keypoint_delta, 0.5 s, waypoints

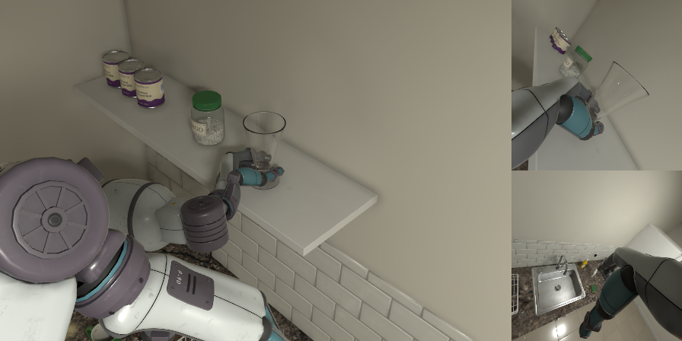R -35 462 285, 0 100 0, 100 0 -2, 119, tips 21 -14 152, 30 130 154, 6 130 155. L 40 683 922, 83 25 50, 51 4 -86, 13, tips 22 -43 153, 30 -84 154, 6 -69 154. Camera 2274, 0 60 80, 100 -1 0

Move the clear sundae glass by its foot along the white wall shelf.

L500500500494499509506500490t500491499i500502499m500506499
